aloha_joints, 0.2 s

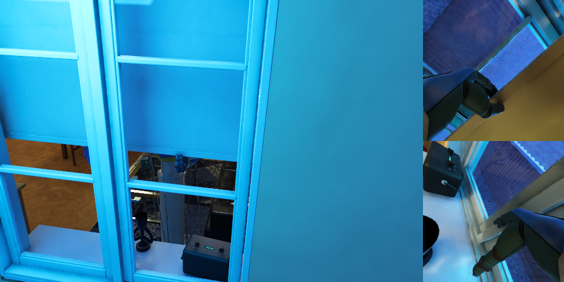R joints -50 53 10 128 37 -37 17, 288 -424 221, 0 0 -100, 100 0 0, 96, tips 15 -12 123, 21 106 124, 4 106 125. L joints 105 8 -111 116 -28 -109 -51, 433 -189 626, 36 -26 89, -72 54 45, 19, tips 15 -26 124, 21 -60 126, 5 -60 125. Torso joints 833. Camera 1534 -682 1202, -79 46 -39, 49 87 4
[1.837, 0.140, -1.942, 2.028, -0.485, -1.901, -0.898, 0.20, 0.015, -0.026, 0.124, 0.021, -0.060, 0.126, 0.005, -0.060, 0.125, -0.875, 0.926, 0.170, 2.233, 0.643, -0.640, 0.302, 1.00, 0.015, -0.012, 0.123, 0.021, 0.106, 0.124, 0.004, 0.106, 0.125, 0.833]

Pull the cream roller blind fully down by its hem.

[1.788, 0.142, -1.944, 2.020, -0.532, -1.892, -0.932, 0.58, 0.015, -0.009, 0.124, 0.021, -0.081, 0.125, 0.004, -0.078, 0.125, -0.877, 0.928, 0.173, 2.236, 0.645, -0.642, 0.303, 1.00, 0.015, -0.012, 0.123, 0.021, 0.106, 0.124, 0.004, 0.106, 0.125, 0.831]
